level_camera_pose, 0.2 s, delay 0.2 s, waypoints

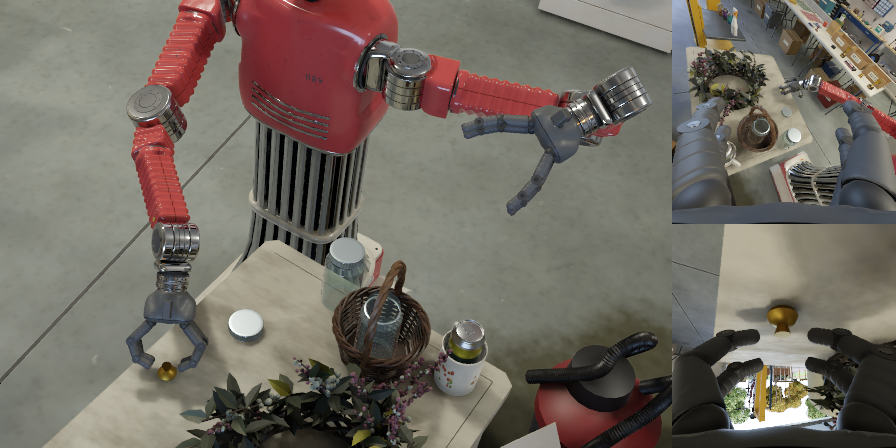R -181 1441 1004, -2 76 -65, 100 0 -3, 47, tips 18 -31 131, 18 31 130, -18 31 131, -18 -31 130. L 349 1003 1128, -83 48 -28, -48 -37 80, 126, tips 18 74 147, 18 -74 147, -18 -74 147, -18 74 147. Camera 2237, 7 71 70, 100 -9 0
R455860501498576435600500497047t500500500i500500500m500500500r500500500 L587751532417548472452463580126t500500500i500500500m500500500r500500500

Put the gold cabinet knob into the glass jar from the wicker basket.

R455863500498576435600500497048
